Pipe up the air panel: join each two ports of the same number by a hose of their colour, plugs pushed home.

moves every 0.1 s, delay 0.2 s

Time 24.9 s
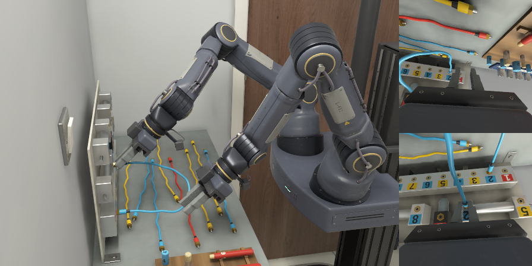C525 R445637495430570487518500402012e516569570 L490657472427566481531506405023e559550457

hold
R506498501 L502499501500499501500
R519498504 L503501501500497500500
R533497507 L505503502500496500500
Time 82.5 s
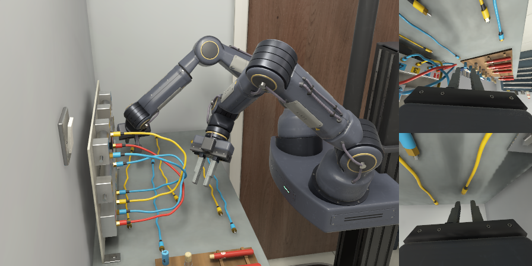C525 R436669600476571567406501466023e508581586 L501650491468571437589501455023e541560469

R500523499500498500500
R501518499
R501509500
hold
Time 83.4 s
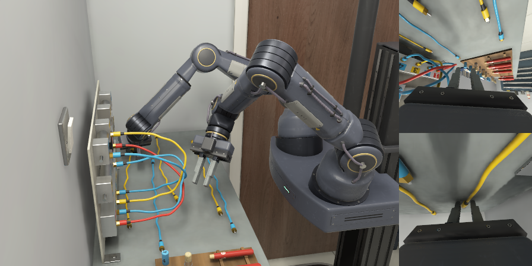C525 R436679599474571566407500463023e506586585 L501650491468571437589501455023e541560469

hold
hold
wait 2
R501493504500501500500 L502506511500504500510
R500488510500503500500 L503513523500508500500
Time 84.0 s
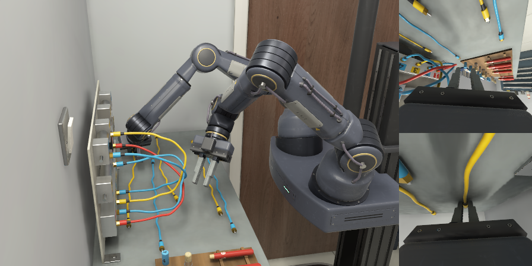C525 R435679599474571566407500463011e506586585 L501650491468571437589501455023e541560469

R498490523500506500500 L501516529500509500500
R497495534500509500500 L496517529500510500500
R497499538 L487517526500510500500
R497497537500503501500 L479518525500510500500e484519515
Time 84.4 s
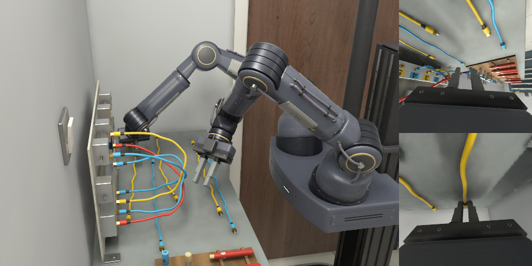C525 R434676608480571567404500471011e506586589 L500656502460571442583501444033e536565477

R502488531 L472516521500509500500e484521512
R507479527500499501500 L466516519500508500500e486521511
R512478520500498501500 L461515514501506500500e488521509
R513482514500499502500 L458513509501504500500e488521507
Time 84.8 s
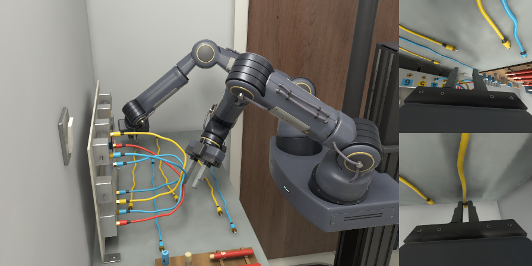C525 R434673621481571568404499474011e507585595 L490663510454571447575500434033e531571482

R512487509 L456510504500501500500e489521507
R509493505500499501500 L457507501500498501500e490521508
R504499500 L460504497500494501500e491521508
R498502496500500500500 L461500493500490501500e491523511
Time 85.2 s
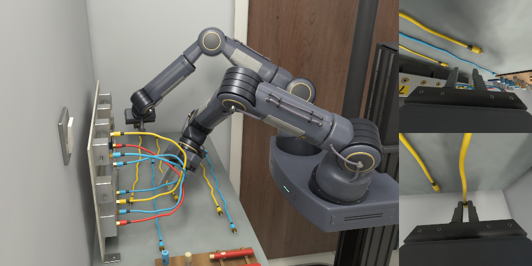C525 R439667627478571567404497472011e512576600 L472669514452571448573499432033e526580486

R493508492500501499500 L463499491501489500500
R490512490500501498500 L464499492501489500500
R488517490501501498500 L472499493500491501500
R488520491501501499500 L482499495500493501500
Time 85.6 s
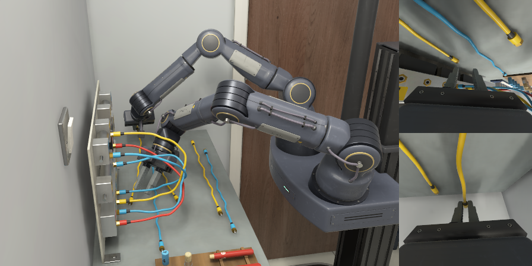C525 R436670625479571567404498472011e510580598 L453670511461571441583500445033e521592493

R493514493 L491498497
L498498499500499500500
L501498499
hold
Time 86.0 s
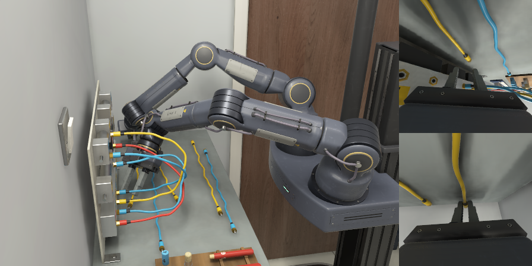C525 R433676622481571568404500473011e506587596 L448669510465571439587500450033e520597496

R501499500500501500500
hold
hold
L500510499500506501500
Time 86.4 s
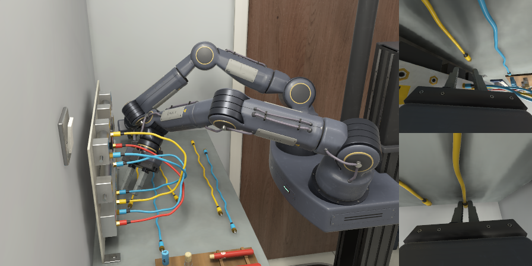C525 R433676623481571568404500474011e506587596 L448669510465571439587500450033e520597496

L500520499500511501500
L501522499500508500500
L501518500
L501511500
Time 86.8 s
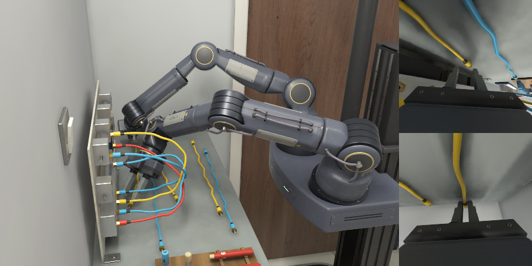C525 R433676622481571568404500474011e506587596 L447676510459571443581500442033e520597494

hold
hold
L501500499501500500467
hold
L501500499500500500500
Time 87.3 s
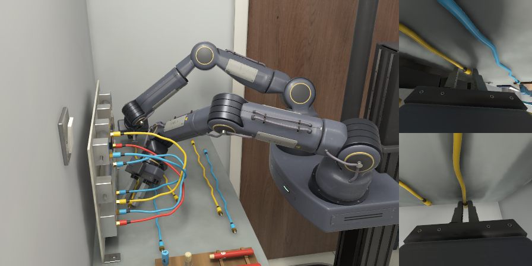C525 R433676623481571568404500474011e506587596 L447679510459571443581500441034e520599495

hold
hold
hold
hold
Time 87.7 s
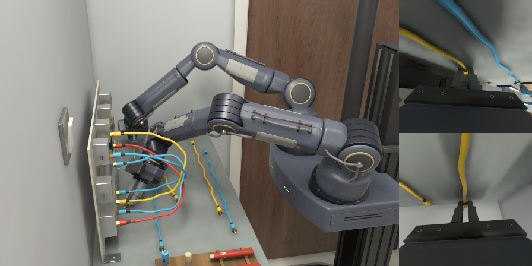C525 R433676622481571568404500474011e506587596 L447679511458571443581500441012e520599495

hold
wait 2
R503491502 L504490499e500497494
R507482502 L507478499
R513476503 L513469499
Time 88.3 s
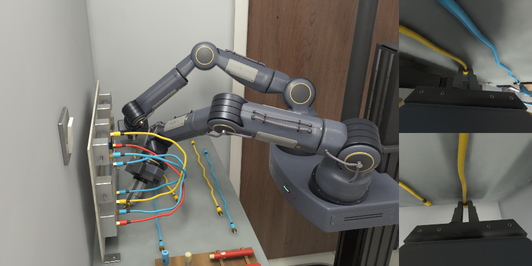C525 R433676622481571568404500474011e506587596 L447679511458571443581500441012e520599495

R518476502500499501500 L519469501
R522478496497494504500 L528480503500504500500
R525481487494488506500 L536491505500509500500
R529485476492485508500 L540498506500512500500
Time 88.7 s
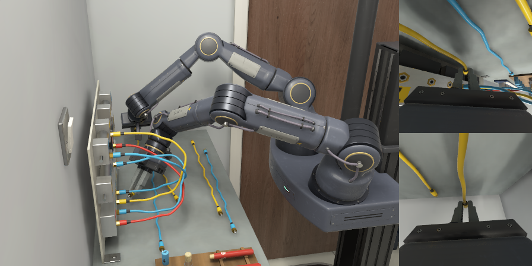C525 R437668623480571568404499473011e510579598 L452668511458571443581500441012e522591491

R530489468492485508500 L539499506500511500500e508482488
R531492462492485508500 L539499504500510500500e508484488
R531495459492485507500 L538498501500509500500e508485490
R531496455491485507500 L537497498500508500500
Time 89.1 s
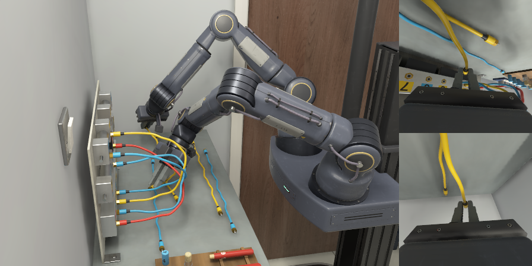C525 R449662614460574554412485455011e523561602 L468666514450571450571501429011e526580486

R530497452491485507500 L536497495500506499500
R529499451492485507500 L533496493500505499500
R528500450492484508500 L532496491500504500500
R525501449491485507500 L529496489500503500500
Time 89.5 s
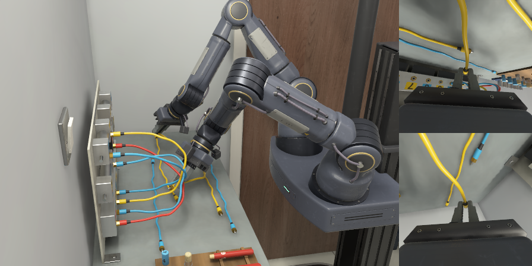C525 R463660592440574531429468438011e534552602 L485665513444571457561500421011e531571481

R524502448491485507500 L527495488500503500500
R522502447492484507500 L523495486500503500500
R520501447492484507500 L519495484500502500500e508492485
R517502446491484507500 L516495482
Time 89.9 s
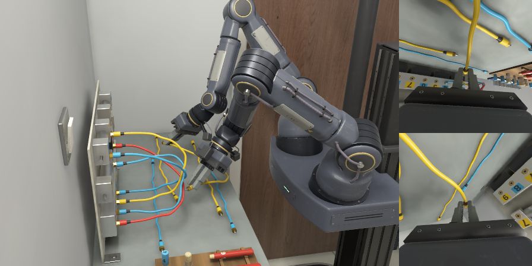C525 R474661570428569506449453428011e532553601 L497664509441571461556501417011e535566477

R513502447491484507500 L513495481500501500500
R509502450491484506500 L510494482
R505502452491484506500 L508494481
R500501455491484506500e479524501 L506495480
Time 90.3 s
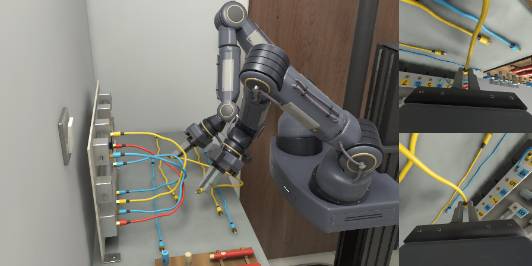C525 R480662550423562483469441426011e526558599 L503662502441571462555501416011e538563472

R496501456491483505500e481525505 L505495479
R489500461491484504500 L503494480
R483499464491483502500 L502494481
R475498469491482501500 L500494481
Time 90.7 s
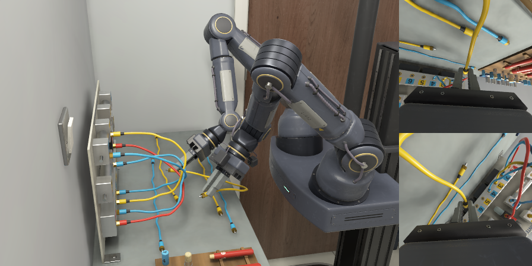C525 R480663530426551457492429430011e517568598 L506660494440571462554501416011e543559465

R468498476492484500500 L500495481
R460500485496490499500 L499495482
R455500491499496500500 L499495482499499500500
R458499494 L499495483
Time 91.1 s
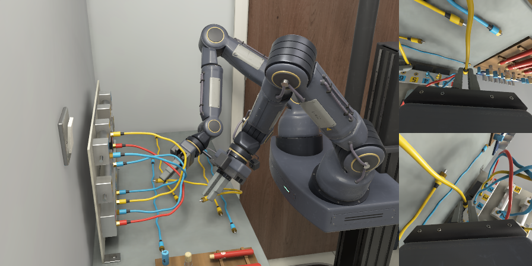C525 R468663515439543433510420441011e512580607 L506657484441571462554501416011e551555457

R468499496 L499496486500499500500
R484498498 L500497492
L500498497
R500499500
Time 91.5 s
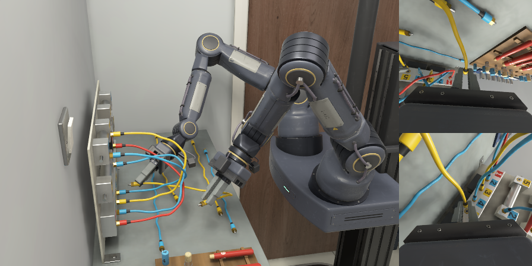C525 R452663512441542432511420441011e509585606 L505656478441571461556500417011e555553454

hold
hold
hold
R494498501
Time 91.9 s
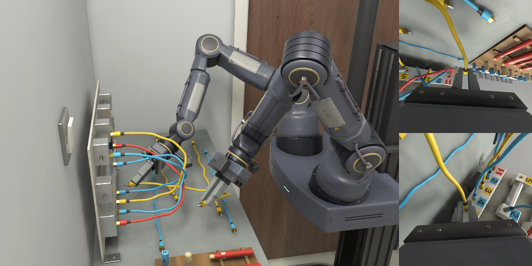C525 R451663512441542432511420441011e509585606 L505656477441571461556500417011e555553454

R488497502
R488498501
R490498499500501500500
R489498498
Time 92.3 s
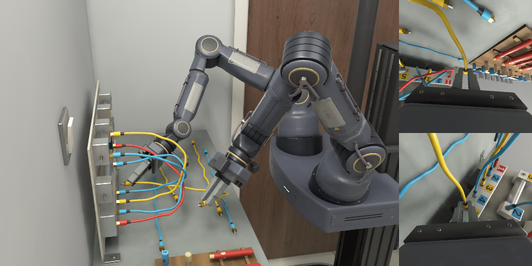C525 R447662513441542432511420441011e509587607 L505656477441571461556500417011e555553454

R487497499499502501500
R482496499499503503500
R477496500499504504500
R478496500
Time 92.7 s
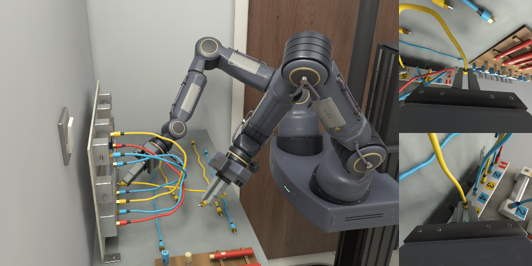C525 R445662512441543432510420441011e508588606 L505655478441571461556500417011e555553454

R479495502
hold
hold
hold
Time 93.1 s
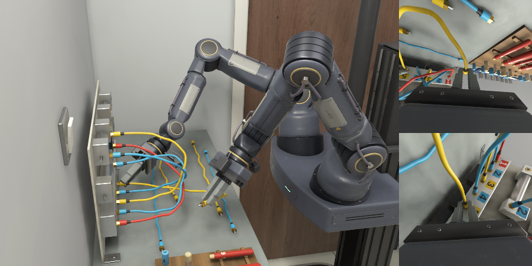C525 R443662511441542432511420441011e508589606 L505655477441571461556500417011e555553454

R482496501
R481496501499504503500
R490497501499502502500
R500499501500501501512
R502499501500501501500
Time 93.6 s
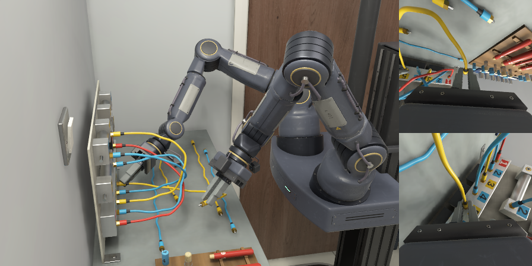C525 R443662511441543432510420441011e507590606 L505655478441571461556500417011e555553454

hold
R502499501
R505499501 L501498500501501500500
R516498505 L497494498507504502500
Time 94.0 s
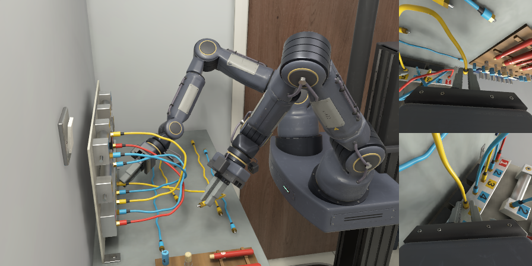C525 R443662512441542432511420441023e508589606 L504656477441571461556500417011e555553454

R528497509 L492489496513508504500
R533496510 L488484494515510504500
R532496509 L485482493515510504500
R538497510 L482479492516510505500
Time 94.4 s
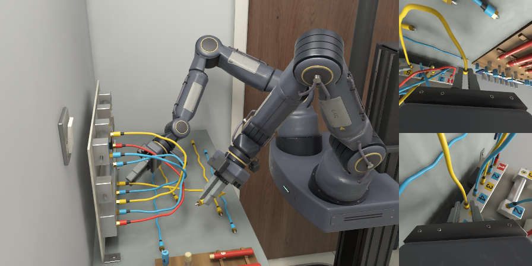C525 R450662514440542432511420441023e510586608 L502653477437572472550510414011e563551449

R544498511501500500500 L481479492516510506500
R544494516504503501500 L480480491516510507500
R538488520507505502500 L480484491516509507500
R531486525511507503500 L479487491516509507500e510524462
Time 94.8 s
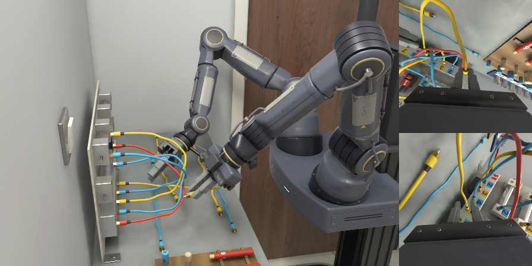C525 R466660518440543432511420441023e514579611 L495645473430571498536533413011e580546443

R524486528514509503500 L477489491516508507500e506536453
R519488528515510502500 L473491490516506507500e502544453
R516491527516510501500 L469493490515504507500
R513495526517509501500 L461496491510502505500
